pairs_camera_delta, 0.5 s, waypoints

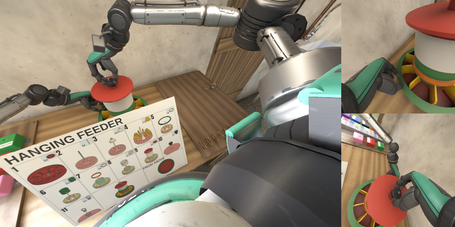R -232 -124 433, -4 60 80, -99 -13 5, 28, tips 14 24 124, 24 66 125, 6 67 125, -10 40 59, -21 39 53. L -358 -28 583, 39 61 69, -12 78 -61, 6, tips 15 -32 124, 15 -62 125, 6 -44 75, -10 -40 66, -21 -39 60. Base. Head -31 50. Camera 517, 3 -60 -80

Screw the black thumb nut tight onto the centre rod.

R: position x=+0 y=-1 z=+1 rotation rx=-0.9 ry=+17.5 rz=+23.7 grip=-15 thumb thumb_x=+3 thumb_y=+19 thumb_z=-5 index index_x=-2 index_y=-11 index_z=-3 middle middle_x=+0 middle_y=-10 middle_z=-4 ring ring_x=+0 ring_y=+1 ring_z=-2 little little_x=+0 little_y=+1 little_z=-2 | L: position x=+0 y=+0 z=+1 grip=-1 thumb thumb_x=-1 thumb_y=+0 thumb_z=+0 index index_x=+0 index_y=+1 index_z=+0 middle middle_x=+0 middle_y=+0 middle_z=+1 ring ring_x=+0 ring_y=+0 ring_z=+0 little little_x=+0 little_y=+0 little_z=+0 | base forward=+0 left=+0 turn_left=+0.0
